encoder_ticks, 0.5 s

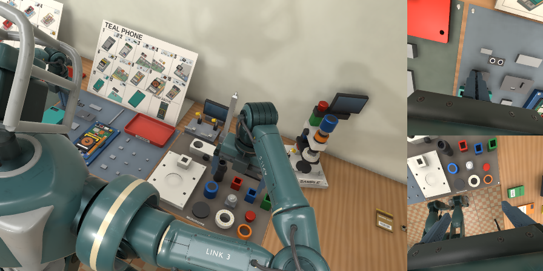R joints 5 105 17 122 -65 100 -144, 309 -368 1052, 0 0 -100, 0 -100 0, 110. L joints 89 55 -106 78 -87 73 -158, 518 380 806, 0 0 -100, -1 -100 0, 3. Torso joints 336. Base. Camera -194 -404 1675, 68 19 -71, 40 -91 14
2106,3245,2246,3439,1311,3187,411,110,3056,2671,841,2931,1055,2877,249,3,336,0,0,2048

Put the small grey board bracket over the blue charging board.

2106,3244,2246,3439,1310,3187,411,110,3097,2702,850,3042,1042,2919,328,0,336,0,0,2048
